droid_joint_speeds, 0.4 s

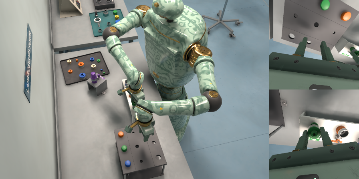R joints 109 -13 -108 78 -102 87 -116, 416 131 136, 0 0 -100, -3 -100 0, 35. L joints 110 56 -95 87 134 -116 -124, 538 363 231, 0 0 -100, -23 -97 0, 40. Torso joints 284. Base. Camera 920 810 1254, -38 -52 -76, -80 59 0

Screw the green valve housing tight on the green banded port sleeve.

[0.00, 0.00, 0.00, 0.00, 0.00, 0.00, 0.00, 0.72, 0.00, 0.00, 0.00, 0.00, 0.00, 0.00, 0.00, 0.64, 0.000, 0.000, 0.000, 0.000]
